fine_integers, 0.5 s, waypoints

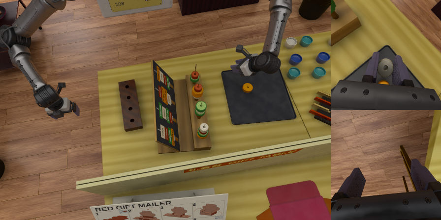R 376 -413 88, 0 0 -100, 0 100 0, 94. L 299 414 140, -53 -40 -75, -61 79 0, 29. Base. Camera 877 36 1047, -41 1 -91, 15 99 -5
37624,-41324,8769,7,-31415,12,9400,29869,41369,13961,7869,-23061,2949,2858,0,0,0

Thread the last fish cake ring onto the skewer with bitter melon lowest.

37638,-41314,8814,8,-31419,15,9400,29944,31698,21258,11105,-21913,4296,2539,-15,-2,5
